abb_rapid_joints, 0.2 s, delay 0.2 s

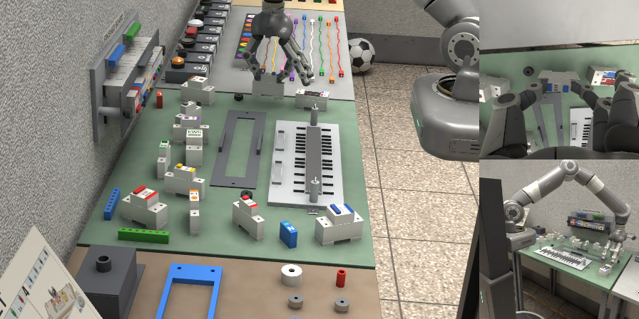R joints 32 49 -22 84 5 60 109, 492 -461 90, 0 0 -100, -99 11 0, 37, tips 0 -31 175, 30 107 170, 0 29 178, -30 105 171. Torso joints 822. Camera 417 1530 837, 7 -89 -45, -100 -9 4
MoveAbsJ [32.2,48.7,-22.0,84.3,5.3,59.7,109.2], vmax, fine, tool0;
g_MoveTo 36.7;
Set_thumb [0.0,-31.2,175.1];
Set_index [30.3,107.4,170.5];
Set_middle [0.0,28.8,177.6];
Set_ring [-30.3,105.3,171.4];
Set_torso [821.6];

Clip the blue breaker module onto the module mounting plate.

MoveAbsJ [31.9,47.8,-22.5,84.2,4.6,61.1,109.0], vmax, fine, tool0;
g_MoveTo 22.0;
Set_thumb [0.0,0.3,162.2];
Set_index [30.3,101.4,173.3];
Set_middle [0.0,-19.2,152.6];
Set_ring [-30.3,99.5,174.6];
